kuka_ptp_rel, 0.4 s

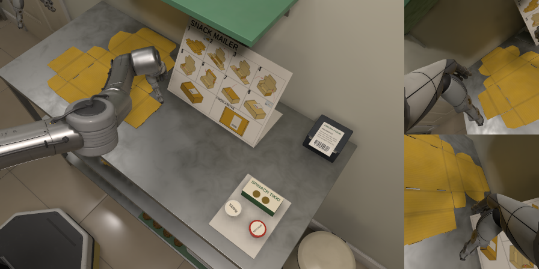R joints 68 41 -85 69 75 -40 2, 785 -214 940, -3 -22 -98, 71 68 -17, 104, tips 9 -10 133, 25 112 135, 7 113 135, -11 113 131. L joints 73 66 -81 120 46 -67 83, 660 213 1129, 0 0 -100, -100 0 0, 104, tips 9 10 133, 25 -112 135, 7 -113 135, -11 -113 131. Torso joints 873. Base. Camera 278 -821 1872, 41 33 -85, 62 -78 0

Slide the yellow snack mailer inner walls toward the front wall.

R: PTP_REL {A1 -3.33, A2 0.85, A3 -0.36, A4 0.92, A5 -2.86, A6 2.56, A7 0.87}
L: PTP_REL {A1 -4.00, A2 -3.54, A3 -4.41, A4 -15.77, A5 3.08, A6 17.84, A7 -24.65}
L: GRIP(88.8)
L: SET_thumb({thumb_x 1.7, thumb_y -9.6, thumb_z 0.2})
L: SET_index({index_x -0.1, index_y 10.0, index_z 0.3})
L: SET_middle({middle_x 0.0, middle_y 9.9, middle_z 0.0})
L: SET_ring({ring_x 0.0, ring_y 10.1, ring_z 0.0})
SET_torso({t1 1.1})
